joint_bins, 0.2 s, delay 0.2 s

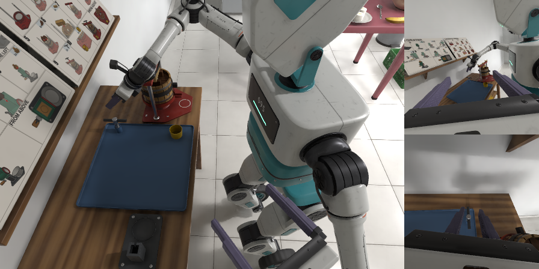R joints 115 51 -125 105 -124 66 91, 610 -357 192, 61 -31 -73, -45 -89 0, 42. L joints -4 45 58 124 -42 89 -32, 291 280 416, 35 -93 -7, -94 -35 -3, 128. Torso joints 304. Base. Camera 410 475 918, -12 -62 -78, -98 22 -2

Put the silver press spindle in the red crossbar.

118 126 127 124 119 124 135 84 128 128 128 128 128 128 128 255 128 128 128 128
